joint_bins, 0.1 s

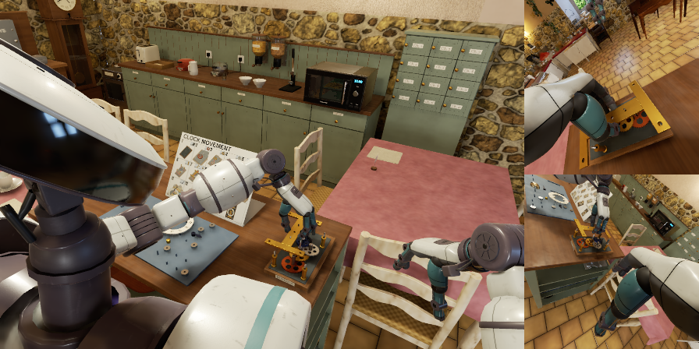R joints 10 55 26 124 75 -89 -10, 496 -456 251, -1 -1 -100, 87 50 -1, 119, tips 21 -14 152, 30 130 154, 6 130 155. L joints 70 10 -50 73 76 -84 -51, 727 -120 137, 0 0 -100, 14 99 0, 28, tips 21 -33 153, 33 -81 155, 9 -82 154. Torso joints 542. Base. Camera -108 -245 837, 83 25 -50, 30 -95 3

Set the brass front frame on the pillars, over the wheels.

128 128 128 128 128 128 128 255 128 128 128 128 128 128 128 128 128 128 126 128 125 129 128 126 29 128 128 128 128 128 128 128 128 128 128 128 128 128
